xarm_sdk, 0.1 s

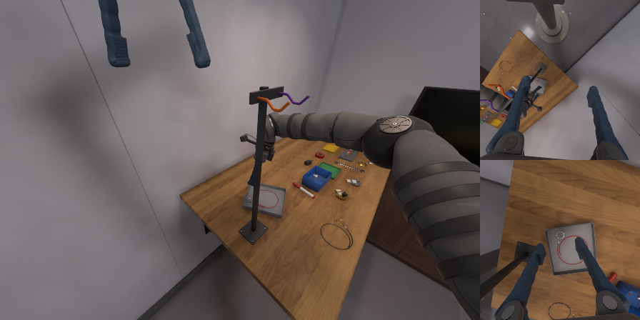R 671 -22 160, 5 20 -98, 96 -26 0, 66. L 389 147 605, 0 0 -100, 11 99 0, 124. Camera 109 6 607, 84 5 -54, 6 -100 0
right.set_servo_cartesian([671.2, -21.5, 159.5, -180.0, -12.1, 74.7])
right.set_gripper_position(455)
left.set_servo_cartesian([388.8, 147.5, 605.3, 180.0, 0.0, 173.4])
left.set_gripper_position(850)

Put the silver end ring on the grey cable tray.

finish()
